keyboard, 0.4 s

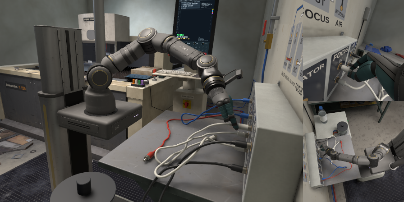R 224 202 480, 40 83 -38, -43 -19 -88, 0, tips 12 34 104, 14 49 106, 6 37 56. Base. Camera 318, 1 28 96, 100 -3 0

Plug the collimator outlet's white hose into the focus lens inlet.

> z6 thumb -1 -5 1 index -1 5 1 middle 0 0 2
